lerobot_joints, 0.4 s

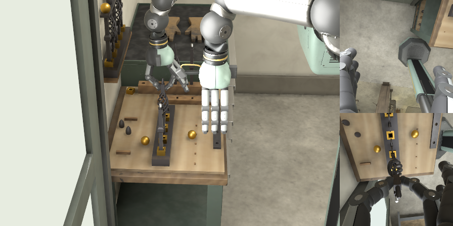R joints 107 12 -117 85 -69 22 -16, 558 -61 1124, -6 0 -100, -100 3 6, 5, tips 0 -11 144, 23 77 145, 0 11 146, -23 80 145. L joints 154 58 -142 127 -78 28 -123, 409 339 1268, 0 0 -100, 0 -100 0, 126, tips 0 76 145, 23 -74 147, 0 -74 147, -23 -74 147. Torso joints 923. Base. Camera 479 1578 2025, 3 -85 -52, -100 -3 -1
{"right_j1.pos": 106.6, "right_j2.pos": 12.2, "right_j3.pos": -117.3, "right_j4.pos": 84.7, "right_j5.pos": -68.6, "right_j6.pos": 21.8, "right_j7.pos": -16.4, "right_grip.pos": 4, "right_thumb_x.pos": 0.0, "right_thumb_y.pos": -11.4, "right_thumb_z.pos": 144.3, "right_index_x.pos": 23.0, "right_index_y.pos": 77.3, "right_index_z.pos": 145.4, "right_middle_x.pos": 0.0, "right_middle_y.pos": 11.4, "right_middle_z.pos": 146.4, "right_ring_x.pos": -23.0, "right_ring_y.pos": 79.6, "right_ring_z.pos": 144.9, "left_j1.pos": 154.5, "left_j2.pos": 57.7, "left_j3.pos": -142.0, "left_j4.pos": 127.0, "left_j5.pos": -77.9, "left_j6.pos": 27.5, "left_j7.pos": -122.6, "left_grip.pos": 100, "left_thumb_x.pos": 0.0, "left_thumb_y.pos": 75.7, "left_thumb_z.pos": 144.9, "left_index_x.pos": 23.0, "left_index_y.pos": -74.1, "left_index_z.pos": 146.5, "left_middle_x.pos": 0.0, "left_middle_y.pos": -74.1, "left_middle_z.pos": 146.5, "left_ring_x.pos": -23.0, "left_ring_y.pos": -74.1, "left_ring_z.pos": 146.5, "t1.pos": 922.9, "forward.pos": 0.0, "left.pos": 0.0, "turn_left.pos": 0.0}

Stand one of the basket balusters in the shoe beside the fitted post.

{"right_j1.pos": 104.8, "right_j2.pos": 12.0, "right_j3.pos": -118.0, "right_j4.pos": 84.1, "right_j5.pos": -67.4, "right_j6.pos": 20.2, "right_j7.pos": -16.5, "right_grip.pos": 0, "right_thumb_x.pos": 0.0, "right_thumb_y.pos": 12.5, "right_thumb_z.pos": 131.0, "right_index_x.pos": 23.0, "right_index_y.pos": 77.8, "right_index_z.pos": 145.0, "right_middle_x.pos": 0.0, "right_middle_y.pos": -25.1, "right_middle_z.pos": 122.9, "right_ring_x.pos": -23.0, "right_ring_y.pos": 79.9, "right_ring_z.pos": 144.8, "left_j1.pos": 154.5, "left_j2.pos": 57.7, "left_j3.pos": -142.0, "left_j4.pos": 127.0, "left_j5.pos": -77.9, "left_j6.pos": 27.5, "left_j7.pos": -122.6, "left_grip.pos": 100, "left_thumb_x.pos": 0.0, "left_thumb_y.pos": 75.8, "left_thumb_z.pos": 144.9, "left_index_x.pos": 23.0, "left_index_y.pos": -74.1, "left_index_z.pos": 146.5, "left_middle_x.pos": 0.0, "left_middle_y.pos": -74.1, "left_middle_z.pos": 146.5, "left_ring_x.pos": -23.0, "left_ring_y.pos": -74.1, "left_ring_z.pos": 146.5, "t1.pos": 923.0, "forward.pos": 0.0, "left.pos": 0.0, "turn_left.pos": 0.0}
